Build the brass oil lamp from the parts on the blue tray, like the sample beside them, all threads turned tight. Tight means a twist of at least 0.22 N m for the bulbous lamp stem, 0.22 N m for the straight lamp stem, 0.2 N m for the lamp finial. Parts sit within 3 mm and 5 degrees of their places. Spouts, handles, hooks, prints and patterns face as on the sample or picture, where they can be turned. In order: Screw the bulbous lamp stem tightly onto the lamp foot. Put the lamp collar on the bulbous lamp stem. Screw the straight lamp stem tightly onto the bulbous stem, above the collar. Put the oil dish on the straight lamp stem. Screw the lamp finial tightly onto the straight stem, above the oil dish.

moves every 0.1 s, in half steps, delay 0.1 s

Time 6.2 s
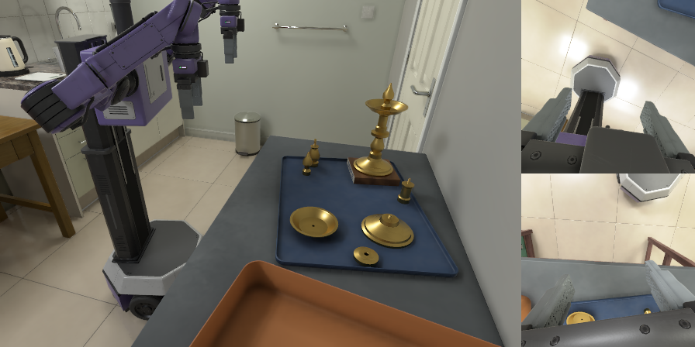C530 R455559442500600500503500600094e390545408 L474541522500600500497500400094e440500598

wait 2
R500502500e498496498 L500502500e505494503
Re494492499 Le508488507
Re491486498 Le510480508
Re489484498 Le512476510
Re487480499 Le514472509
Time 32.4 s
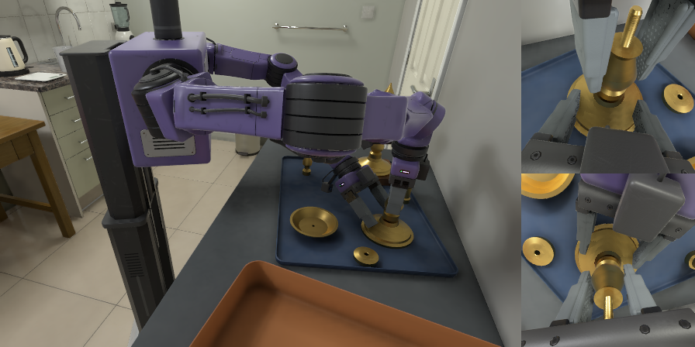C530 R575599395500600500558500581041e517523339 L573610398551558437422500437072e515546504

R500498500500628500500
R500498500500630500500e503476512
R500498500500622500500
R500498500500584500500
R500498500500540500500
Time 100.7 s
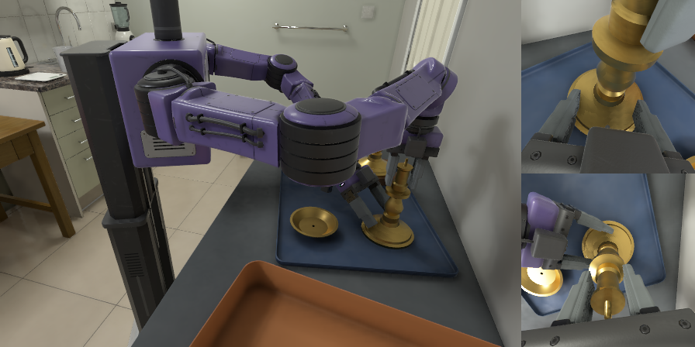C530 R575584395500600500597500475031e516532336 L573611398551558436422500437072e515547505

hold
R502502500500524500500
R502502500500568500500e500494500
R502502500500608500490
R502502500500626500500
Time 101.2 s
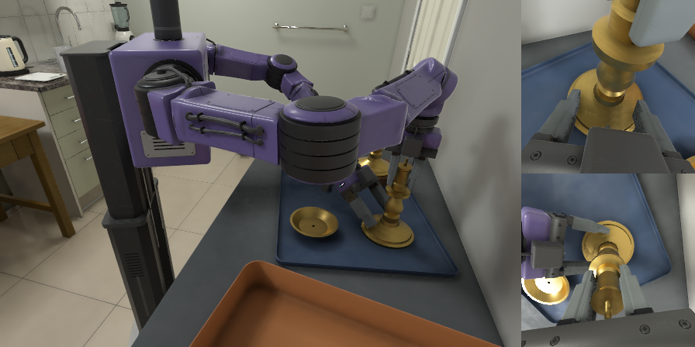C530 R575584395500600500582500443032e516531336 L573611398551558436422500437072e515547505

R502502500500630500500e498478500
R502502500500630500500
R502502500500630500500
R502502500500630500500e498478502
R502502500500630500500
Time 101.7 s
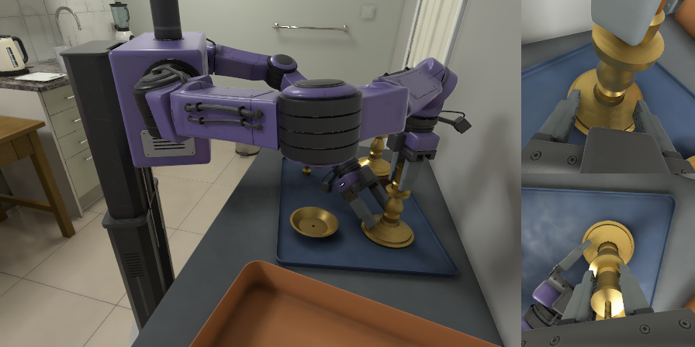C530 R575584395500600500503500400032e515526337 L573611398551558436422500437072e515547504

R502502500500630500500
R502502500500630500500e499478504
R502502500500630500500
R502500500500630500500
R502500498500630500500e497476505
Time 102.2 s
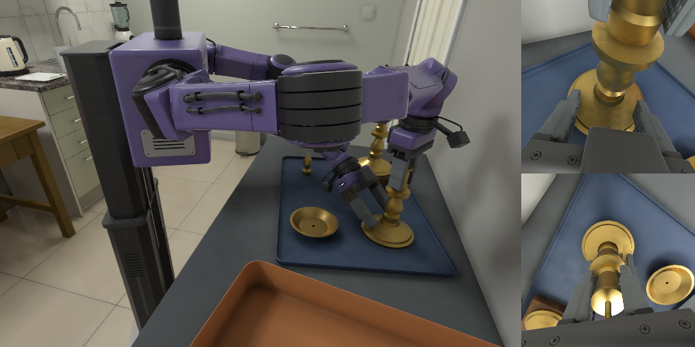C530 R575584395500600500411500455032e515519338 L573611398551558436422500437072e515547504

R502500500500630500500
R502500500500630500500
R502500498500630500500e498472511
R502500498500630500500
R502500500498630500500e499474513
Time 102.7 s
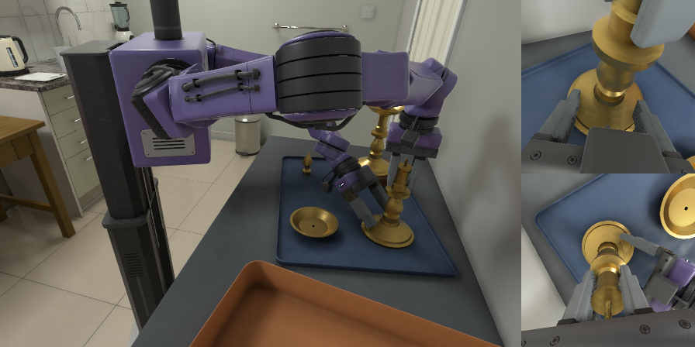C530 R575584395500600500416500554032e514513340 L573611398551558436422500437072e515547504

R502500500500630500500
R502500498500630500500
R502500500500630500500e496466517
R502500500500630500500
R502500500500630500500e497468521
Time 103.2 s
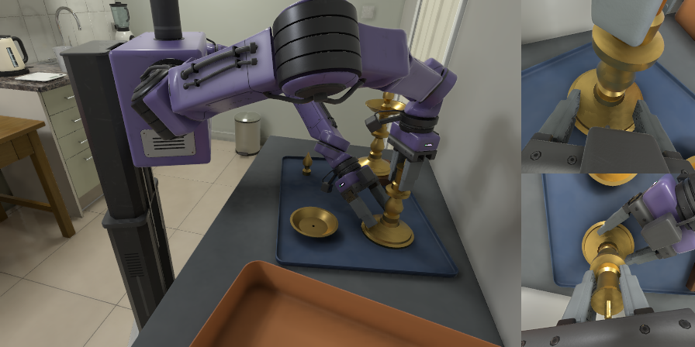C530 R576584395500600500493500600032e514507343 L573611398551558436422500437072e515547504

R502500500500630500500
R502500498500630500500e495464526
R502500500500630500500
R502500500500630500500e495464532
R502500500500630500500
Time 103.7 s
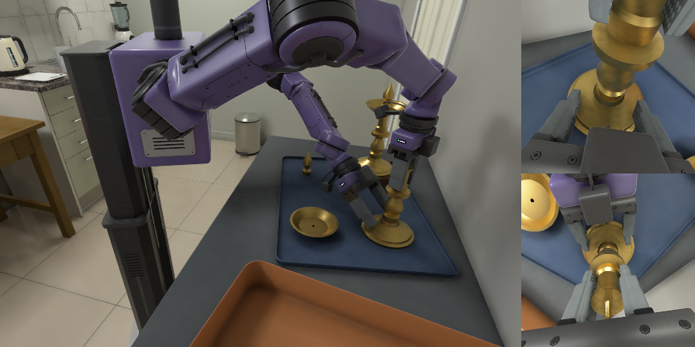C530 R576584395500600500588500548032e512497350 L573611398551558436422500437072e515547504

R502500500500630500500e492464539
R500500500500616500500
R500500500500594500500e491460553
R502500500500566500500e490460557
R502500500500546500500e492466555
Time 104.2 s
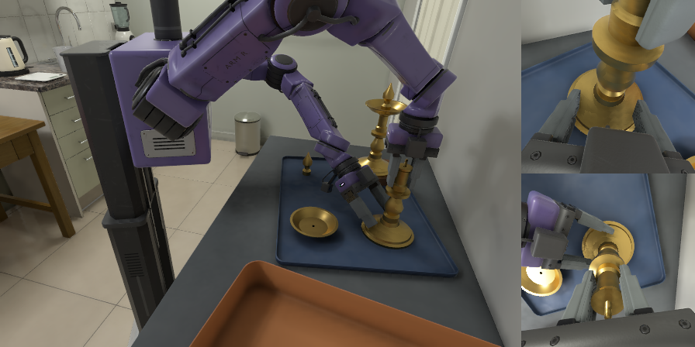C530 R575584395500600500596500471032e511490358 L573611398551558436422500437072e515547505

R502500498498532500500
R502500500498522500500e495484534
hold
R502500500500506500500
hold
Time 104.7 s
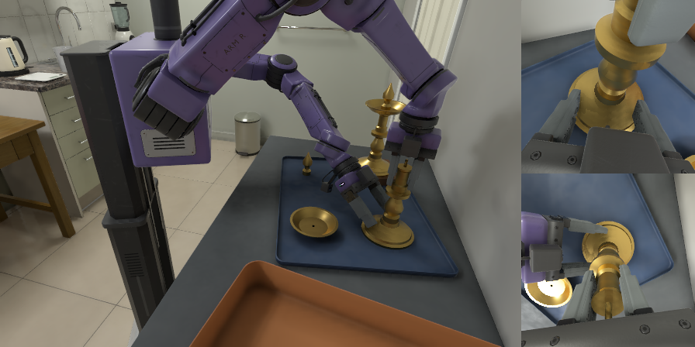C530 R576584395500600500589500454031e510485367 L573611398550558436422499438072e515547505

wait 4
R500502500
hold
hold
R500502500500504500517
hold
R502500500500502500500
hold
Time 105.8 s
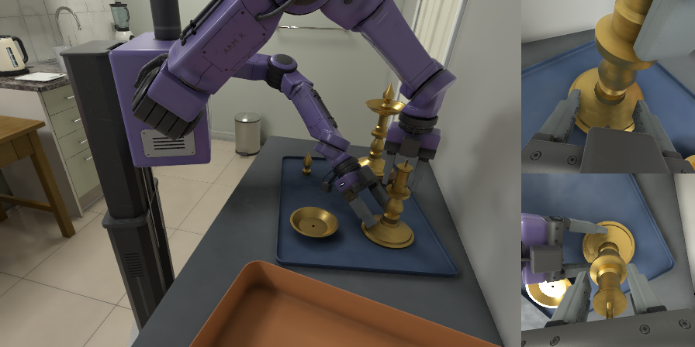C530 R575584395500600500588500452048e510485367 L573611398550558436422499438072e515547505

R501502494502496502500
R492506473507474505500e495502477
R483512451514446509500e493514442
R478512437523424509500
R476514436527416510500
